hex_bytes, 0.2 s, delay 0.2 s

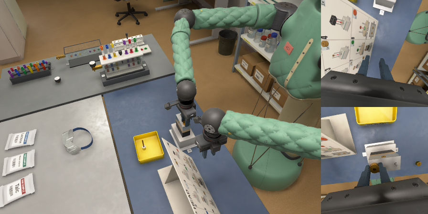R 65 886 726, -1 100 0, -41 0 91, 25. L 142 825 506, 0 100 0, 94 0 33, 29. Camera 1863, -5 73 68, 100 6 0

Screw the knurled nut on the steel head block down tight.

7FF8057FF800800800A408068037FC800800800BD8
